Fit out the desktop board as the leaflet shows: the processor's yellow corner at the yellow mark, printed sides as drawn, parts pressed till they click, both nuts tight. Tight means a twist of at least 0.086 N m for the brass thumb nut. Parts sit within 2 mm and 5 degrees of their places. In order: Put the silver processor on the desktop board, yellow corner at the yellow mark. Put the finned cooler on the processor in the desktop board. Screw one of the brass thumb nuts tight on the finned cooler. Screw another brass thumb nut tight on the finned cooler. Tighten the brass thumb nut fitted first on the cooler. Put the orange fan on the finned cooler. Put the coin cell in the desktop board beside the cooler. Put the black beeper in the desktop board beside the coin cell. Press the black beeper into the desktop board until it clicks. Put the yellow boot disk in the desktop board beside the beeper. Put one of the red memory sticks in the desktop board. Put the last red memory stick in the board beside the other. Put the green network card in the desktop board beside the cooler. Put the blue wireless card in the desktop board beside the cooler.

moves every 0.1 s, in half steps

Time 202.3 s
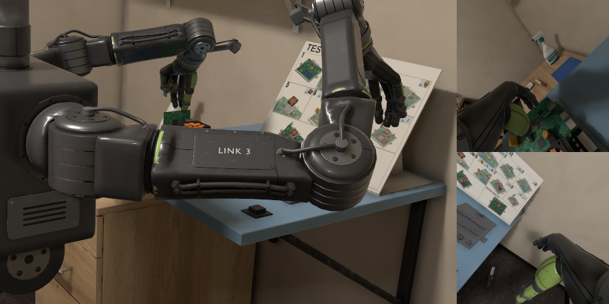C517 R561566531500600500578500563096t515488623i521606624m504606625r487607622l472604602e539564454 L478593658497600507541508409024t515473625i524434625m507434625r490460561l479461555e415563619

L556490411500550500500m499500500r500500502l500500502
L558498407500552500500e508500497
L558498407500554500500r500500502e514496495
L558498407500554500500r500500502l501500502e518502494
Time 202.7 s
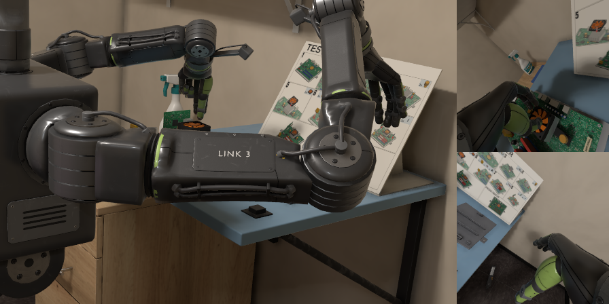C517 R561566531500600500578500563096t515488623i521606624m504606625r487607622l472604602e539565455 L491592638500600508503508400024t515473625i524434625m506434625r490460563l478461557e417563618

L558496407502552499500r500500502e524504492
L558498407502552499500r500500502e527498490
L558502407500552500500l500500501
L559498408499554498500
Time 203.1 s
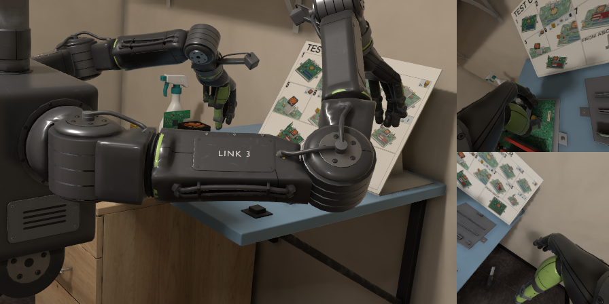C517 R561566531500600500578500563096t515488623i521606624m504606625r487607622l472604602e539564455 L505592618503600509464510407024t515473625i524434625m506434625r490460566l479461559e423563616

L557500410499554498500
L552518413500554500500
L547536422502550499500e518516491
L530544450500540497500e506522498
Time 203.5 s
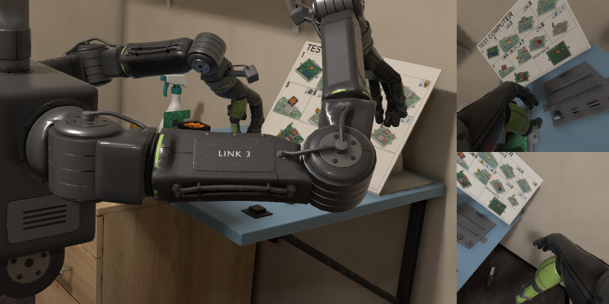C517 R561566531500600500578500563096t515488623i521606624m504606625r487607622l472604602e539564455 L517596599507599508430510429024t515473625i524434625m506434625r490460566l479461560e429566613

L512542479499528498500e489528506
L501530494499514498500e489520506
L498514501
L498504501
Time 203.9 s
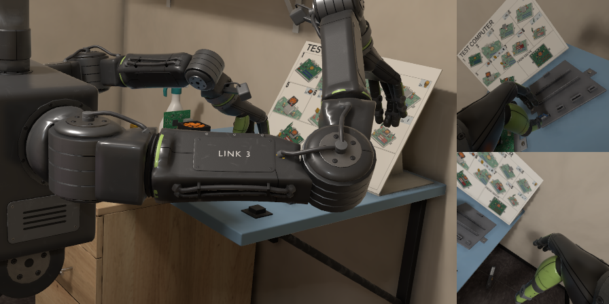C517 R561566531500600500578500563096t515488623i521606624m504606625r487607622l472604602e539564455 L519603596508599507421511439024t515473625i524434625m506434625r490460566l479461560e428570614

hold
hold
L494504499t500493499i500504500m500505500
L493512498
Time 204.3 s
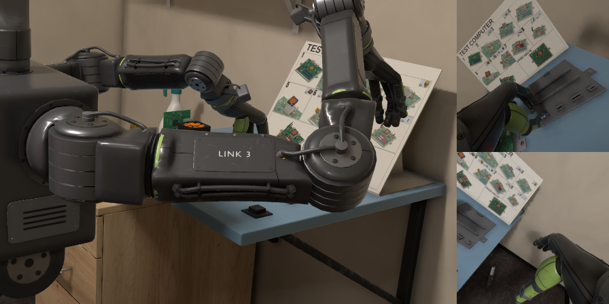C517 R561566531500600500578500563096t515488623i521606624m504606625r487607622l472604602e539564455 L519604596508599507422511439018t515469624i524436625m506436625r490460566l479461560e427570614

L493518498t500494500m500505500
L496520498t500496500i500504500m500505500
L497516500t500497500m500505500
L498508501t500496500i500504500m500505500
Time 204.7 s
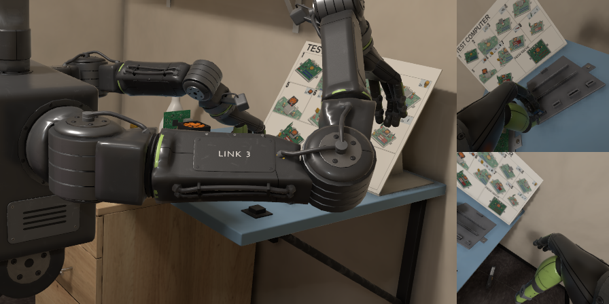C517 R561566531500600500578500563096t515488623i521606624m504606625r487607622l472604602e539564455 L518608596508599507422511439007t515464624i524441625m506443625r490460566l479461560e427572614

Lt500496500i500504500m500505500
L499500498t500496500i500504500m500505500
Lt500495500i500504500m500505500
Lt499500500i500504500m500500499
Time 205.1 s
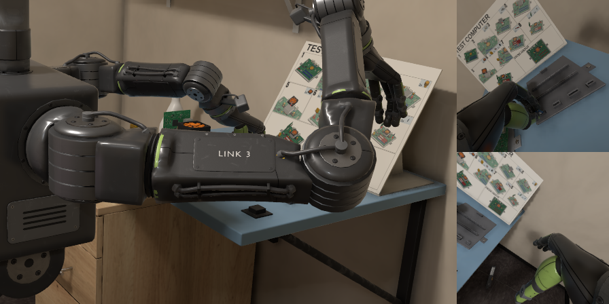C517 R561566531500600500578500563096t515488623i521606624m504606625r487607622l472604602e539564455 L518609596509599507422511439000t515461625i524445625m506446626r490460566l479461560e427573614

Lt500501499i500505500m500500499
Lt501493498i499501499m500505498
Lt501486496i498503498m499508497r500500498l500499498
Lt502480493i498506497m499510496r500500497l501500497
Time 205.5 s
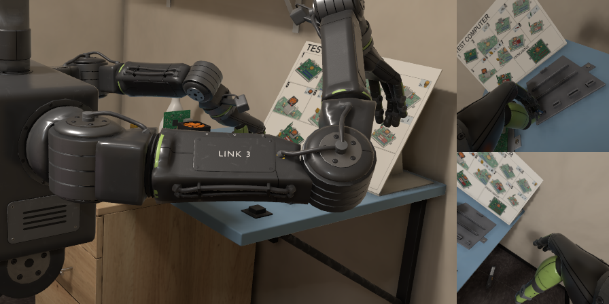C517 R561566531500600500578500563096t515488623i521606624m504606625r487607622l472604602e539564455 L518609595508599507422511439000t515459624i524446625m506447626r490460565l478461558e427573614

L497498500i498507497m499510495r500500497l501500497
Lm499511495r500500497l501499497
Lr500500497l501500498
L497496500r500500497l500500498
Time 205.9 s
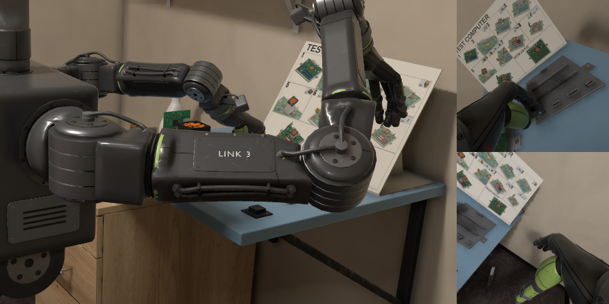C517 R561566531500600500578500563096t515488623i521606624m504606625r487607622l472604602e539564455 L518609595508599507422511439000t515459624i523446625m506447626r490460561l479460555e427573614

L497492500r500499497l500500498
L498482501500494500500
L497474502500484500500r500499497l500499498
L495468506500470500500
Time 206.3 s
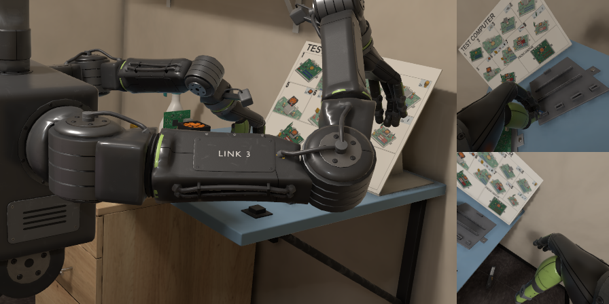C517 R561566531500600500578500563096t515488623i521606624m504606625r487607622l472604602e539564455 L518605596508599507427510432000t515459624i523446625m506447626r490459557l479460552e428571614

L491468514500456500500
L487472522500450500500r500499499l500499499
L484478529500448500500e526482485
L481484534501446502500e525484484
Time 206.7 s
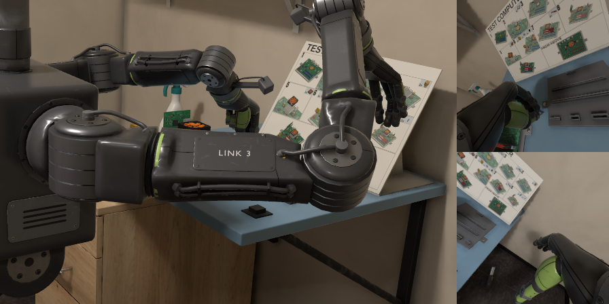C517 R561566531500600500578500563096t515488623i521606624m504606625r487607622l472604602e539564455 L515600601505599509457510410000t515459624i523446625m506447626r490458556l478459551e434568610

L479488536503446500500e519478486
Re500502500 L479494536502448499500e518468487
L479494536500448500500e515458486
L480492537500446500500e520460483
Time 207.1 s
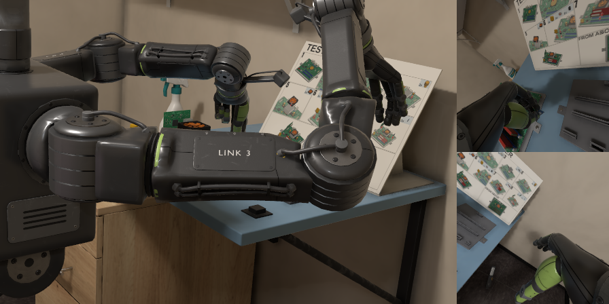C517 R561566531500600500578500563096t515488623i521606624m504606625r487607622l472604602e539564455 L511599610501599510497510401000t515459624i523446625m506447626r490458556l478458551e437561608

L480500537501446502500e520468480
L480500537501448502500e522470479
L480500537500448500500e519472478
L479502536500450500500e520476477
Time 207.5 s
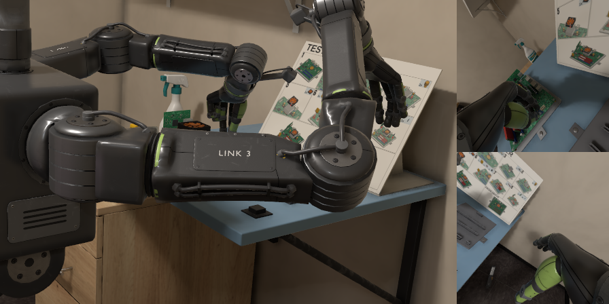C517 R561566531500600500578500563096t515488623i521606624m504606625r487607622l472604602e539564455 L507600618496599510535510407000t515459624i523446625m506447626r490458556l478458551e442554603

L480504533500452500500e520482477
L485506526500458500500e522488476
L489508518500468500500e522494479
L493508508500484500500t501483493r499499499e515496486
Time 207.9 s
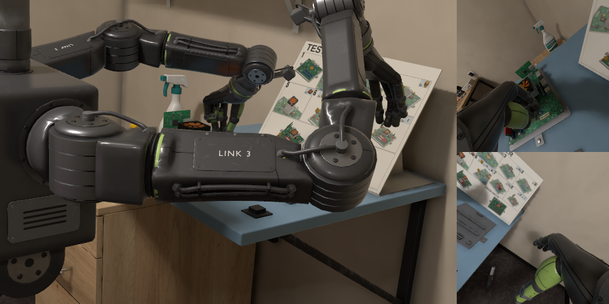C517 R561566531500600500578500563096t515488623i521606624m504606625r487607622l472604602e539564455 L504602623494599508560510421000t515459624i523446625m506447626r490458556l478458551e446551599

L497506502e508500494
L498502501502500499500e505498496
L497502500e502500499
L497500500500500500500
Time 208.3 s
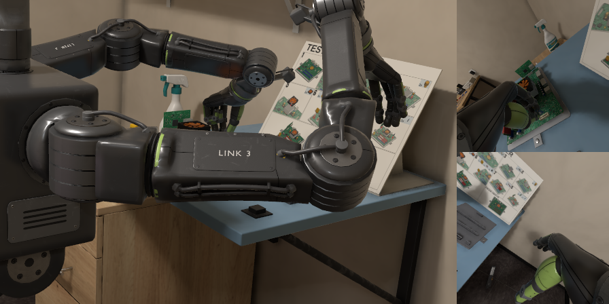C517 R561566531500600500578500563096t515488623i521606624m504606625r487607622l472604602e539564455 L505603623494599509560511421000t515459624i523446625m506447626r490457556l478458551e446551598

hold
hold
L497502500497504500500
L498504501496506498500
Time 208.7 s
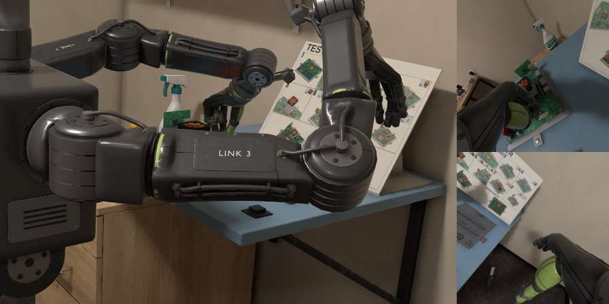C517 R561566531500600500578500563096t515488623i521606624m504606625r487607622l472604602e539564455 L505603623494600507559510420000t515459624i523446625m506447626r490457556l478458551e446551598

L497506502493508498500
L498506501493508498500
L498506501
L497506500
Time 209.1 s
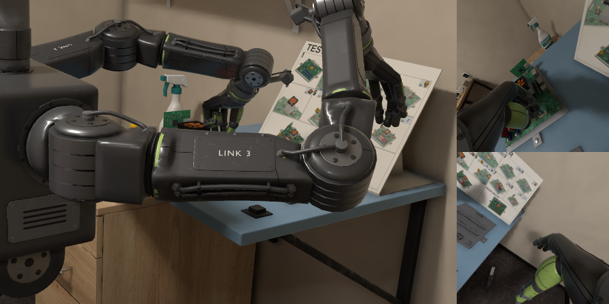C517 R561566531500600500578500563096t515488623i521606624m504606625r487607622l472604602e539564455 L505605623495600504556506417000t515459624i523446625m506447626r490457556l478458551e445551600

L497508500
L497506500
L497504500
hold
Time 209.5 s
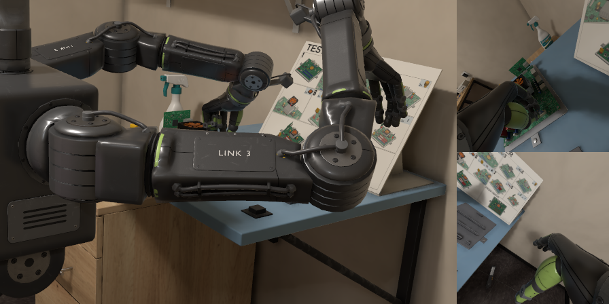C517 R561566531500600500578500563096t515488623i521606624m504606625r487607622l472604602e539564455 L505606623495600504556506417000t515459624i523446625m506447626r490457556l478458551e445552600

L498498501
hold
hold
L497502500
L497506500t500484494
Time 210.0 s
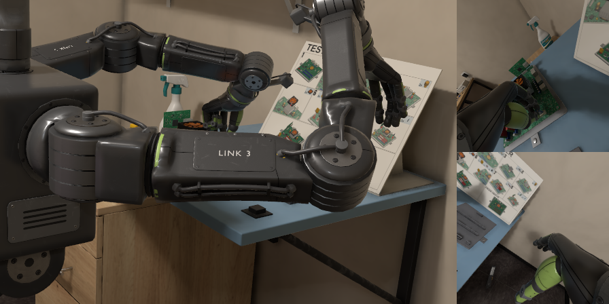C517 R561566531500600500578500563096t515488623i521606624m504606625r487607622l472604602e539564455 L505606623495600505556506417000t515459624i523446625m506447626r490457556l478458551e445552600

L497508500
L497512500
hold
L497510500
L497508500
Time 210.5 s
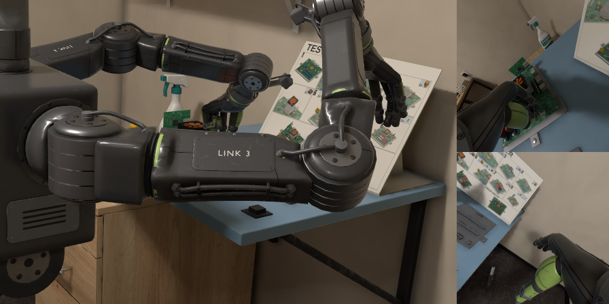C517 R561566531500600500578500563096t515488623i521606624m504606625r487607622l472604602e539564455 L505607623496600505556507418000t514459624i523446625m506447626r490457556l478458551e445553600

L497504500
L497500500
L497496500
hold
hold
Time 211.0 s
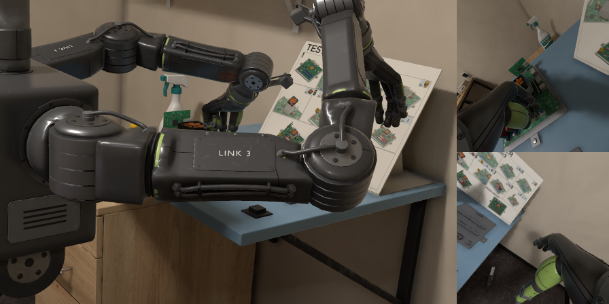C517 R561566531500600500578500563096t515488623i521606624m504606625r487607622l472604602e539564455 L505606623495600504556506417000t514459624i523446625m506447626r490457556l478458551e445553600

L497496500t500487495i499505498m500507496
L497494500t500496499i500502500m500503499
L497492500t500501500i500499500m500499500
L497488500t500503500i500497500m500497500
L499480498500502500500t500505499i500495499m500495499
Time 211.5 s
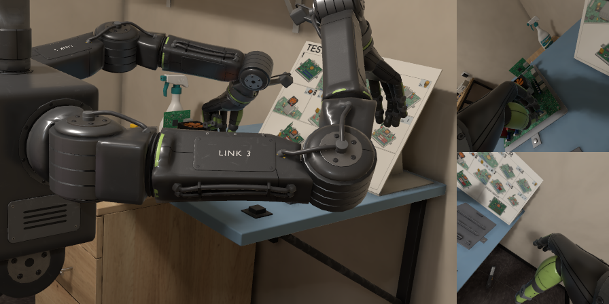C517 R561566531500600500578500563096t515488623i521606624m504606625r487607622l472604602e539564455 L505606623495600504556506417002t515461625i523444625m506445626r490457556l478458551e444552600

L497472500t500517499i500483500m499483499r500502504l500501502
L496456498500512500500t500519500i500483500m499481499r500501504l501502505e492470499
L492438496500522500500t500514500r500502507l500501504e477442500
L480416487500532500500m500495500e457418502
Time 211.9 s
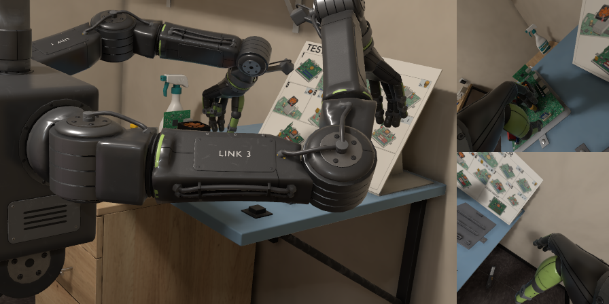C517 R561566531500600500578500563096t515488623i521606624m504606625r487607622l472604602e539564455 L504596623495600505548507413038t515479624i523427625m506427625r490459561l478460555e442545600

L470402480500540500500t500501500r500500503l500500502e440408503
L462408473500540500500r500500502e431416502
L461426472497536500500r500500502l501500502e436440505
L469448478497526500500r500500502
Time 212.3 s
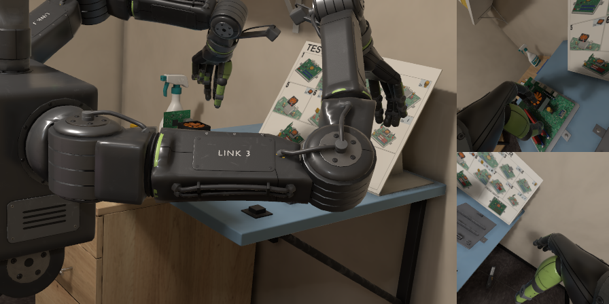C517 R561566531500600500578500563096t515488623i521606624m504606625r487607622l472604602e539564455 L497578617497600506521507402040t515481624i523426625m506426625r490460565l478460557e428527601

L480468487500514500500l500500502
L491486494500506500500
Ll500501501
hold
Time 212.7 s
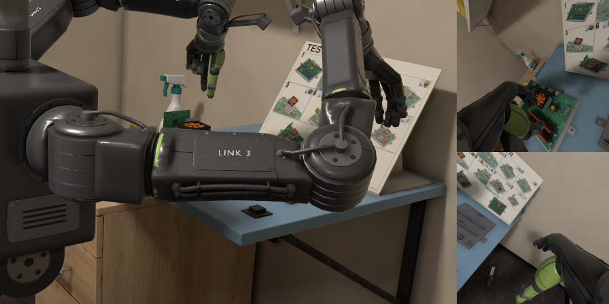C517 R561566531500600500578500563096t515488623i521606624m504606625r487607622l472604602e539564455 L495573615498600506514506401040t515480624i523426625m506426625r490459566l478460559e424525602

Ll501501500
hold
hold
hold
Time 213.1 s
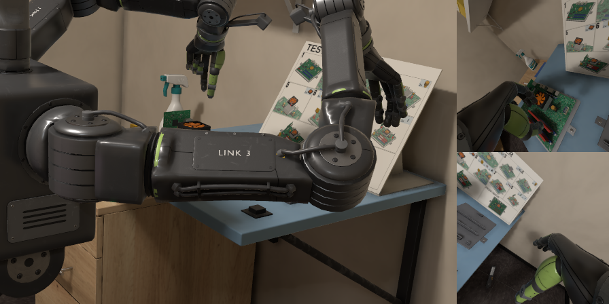C517 R561566531500600500578500563096t515488623i521606624m504606625r487607622l472604602e539564455 L495574615498600506514506401040t515480624i523426625m506426625r490459566l479461559e424525602

hold
hold
hold
hold
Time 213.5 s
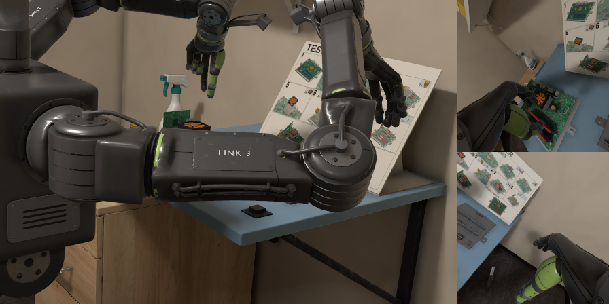C517 R561566531500600500578500563096t515488623i521606624m504606625r487607622l472604602e539564455 L495574615498600506514506401040t515480624i523426625m506426625r490459566l479461559e424525602

done
